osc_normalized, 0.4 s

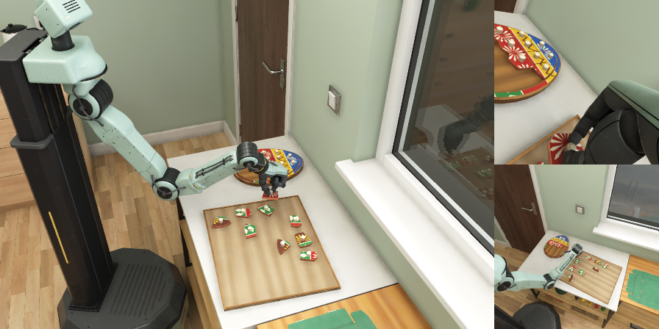R 682 57 846, 0 -1 -100, 73 69 0, 3, tips 20 40 148, 22 69 150, 8 54 76, -14 52 67. Base. Camera 762 -1345 2025, -10 79 -60, 99 11 -2

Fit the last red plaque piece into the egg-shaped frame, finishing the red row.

[-0.013, 0.668, -0.038, 0.001, -0.010, 0.469, 1.00, 0.000, 0.000, 0.000, 0.000, 0.000, 0.000, 0.000, 0.000, 0.000, 0.000, 0.000, 0.000, 0.000, 0.000, 0.000]
